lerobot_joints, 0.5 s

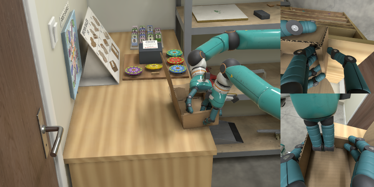R joints 106 50 -63 83 121 -52 26, 583 66 56, -3 81 -58, 96 19 21, 100, tips 0 -60 145, 12 62 144, -12 53 146. L joints 115 59 -69 103 80 -81 -16, 585 91 34, 31 -11 -95, -4 99 -13, 5, tips 0 7 145, 12 -15 146, -12 -15 147. Torso joints 313. Base. Camera 820 1253 801, 0 -88 -48, -100 2 -4
{"right_j1.pos": 105.7, "right_j2.pos": 49.6, "right_j3.pos": -63.5, "right_j4.pos": 82.7, "right_j5.pos": 121.1, "right_j6.pos": -52.3, "right_j7.pos": 26.3, "right_grip.pos": 79, "right_thumb_x.pos": 0.0, "right_thumb_y.pos": -59.6, "right_thumb_z.pos": 145.0, "right_index_x.pos": 11.5, "right_index_y.pos": 61.8, "right_index_z.pos": 144.4, "right_middle_x.pos": -11.5, "right_middle_y.pos": 53.5, "right_middle_z.pos": 146.4, "left_j1.pos": 114.9, "left_j2.pos": 59.4, "left_j3.pos": -69.4, "left_j4.pos": 103.2, "left_j5.pos": 79.9, "left_j6.pos": -81.1, "left_j7.pos": -15.8, "left_grip.pos": 4, "left_thumb_x.pos": 0.0, "left_thumb_y.pos": 6.8, "left_thumb_z.pos": 144.9, "left_index_x.pos": 11.5, "left_index_y.pos": -15.4, "left_index_z.pos": 145.9, "left_middle_x.pos": -11.5, "left_middle_y.pos": -14.6, "left_middle_z.pos": 146.7, "t1.pos": 312.5, "forward.pos": 0.0, "left.pos": 0.0, "turn_left.pos": 0.0}

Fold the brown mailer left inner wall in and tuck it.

{"right_j1.pos": 105.5, "right_j2.pos": 48.3, "right_j3.pos": -64.7, "right_j4.pos": 80.1, "right_j5.pos": 121.6, "right_j6.pos": -54.5, "right_j7.pos": 27.0, "right_grip.pos": 67, "right_thumb_x.pos": 0.0, "right_thumb_y.pos": -55.2, "right_thumb_z.pos": 145.8, "right_index_x.pos": 11.5, "right_index_y.pos": 53.3, "right_index_z.pos": 147.3, "right_middle_x.pos": -11.5, "right_middle_y.pos": 52.4, "right_middle_z.pos": 146.4, "left_j1.pos": 117.8, "left_j2.pos": 58.4, "left_j3.pos": -68.5, "left_j4.pos": 101.1, "left_j5.pos": 82.0, "left_j6.pos": -84.8, "left_j7.pos": -16.5, "left_grip.pos": 0, "left_thumb_x.pos": 0.0, "left_thumb_y.pos": -4.7, "left_thumb_z.pos": 139.4, "left_index_x.pos": 11.5, "left_index_y.pos": -9.4, "left_index_z.pos": 143.9, "left_middle_x.pos": -11.5, "left_middle_y.pos": -4.7, "left_middle_z.pos": 142.6, "t1.pos": 312.2, "forward.pos": 0.0, "left.pos": 0.1, "turn_left.pos": 0.0}
